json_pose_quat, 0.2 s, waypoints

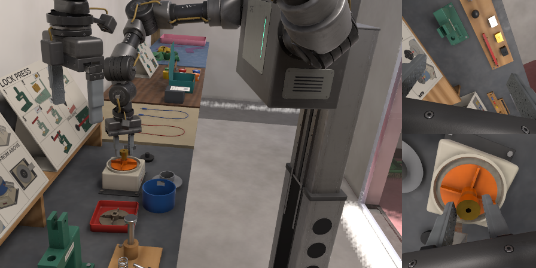R 489 -190 123, 0 0 -100, 93 37 0, 36. L 532 341 468, 0 0 -100, -64 77 0, 110. Base. Camera 410 965 685, -14 -91 -39, -99 13 7
{"right": {"position": [0.489, -0.190, 0.123], "rotation": [0.000, 0.563, 0.827, -0.002], "gripper": 0.036}, "left": {"position": [0.532, 0.341, 0.468], "rotation": [0.001, 0.343, -0.939, -0.001], "gripper": 0.110}, "base": [0.000, 0.000, 0.000]}

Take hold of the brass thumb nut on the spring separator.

{"right": {"position": [0.489, -0.189, 0.124], "rotation": [0.000, 0.427, 0.904, -0.002]}, "left": {"rotation": [0.000, 0.341, -0.940, -0.001]}, "base": [0.001, 0.000, 0.001]}
